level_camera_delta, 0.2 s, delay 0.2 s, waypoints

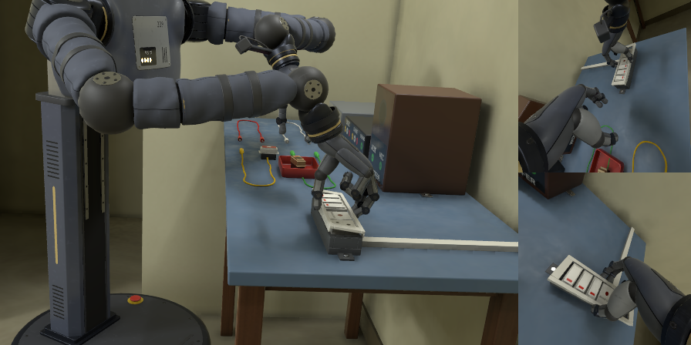R 164 341 959, -12 99 -1, 99 12 5, 54, tips 15 9 124, 24 78 125, 6 78 125, -10 43 56, -22 42 51. L 95 259 1175, 0 100 0, -71 0 70, 62, tips 15 -8 124, 23 -85 125, 7 -85 126, -10 -40 66, -22 -39 60. Base. Camera 391, 2 29 96, 100 -6 0

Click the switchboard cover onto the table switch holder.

R498503499499500491486t502530495i498485497m499485496r501499501l500500500 L500501499500500500501t500501500i500500500m500500500r500500500l500500500 B500500500
